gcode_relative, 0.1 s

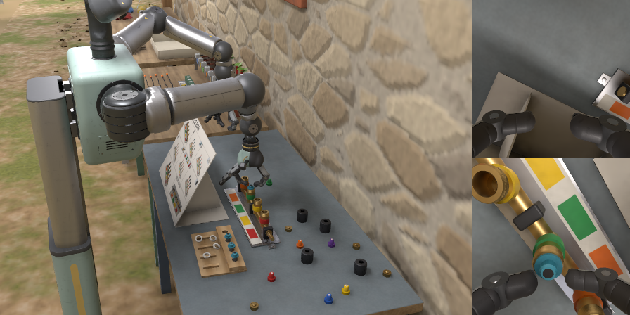R 516 60 92, -1 -4 -100, -82 57 -2, 21, tips 0 -20 129, 23 103 129, 0 19 130, -23 103 129. L 520 339 201, 1 0 -100, 33 -94 1, 26, tips 0 24 129, 23 -100 132, 0 -20 130, -23 -100 132. Base. Camera -68 -1409 1006, 30 84 -45, 94 -34 0

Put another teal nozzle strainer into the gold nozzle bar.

T1 G91 G1 X0.0 Y0.3 Z3.5
T2 G91 G1 X0.0 Y0.0 Z0.0 A0.0 B0.0 C0.0 S25.7
T2 M100 (middle) 0.0 -2.5 0.5
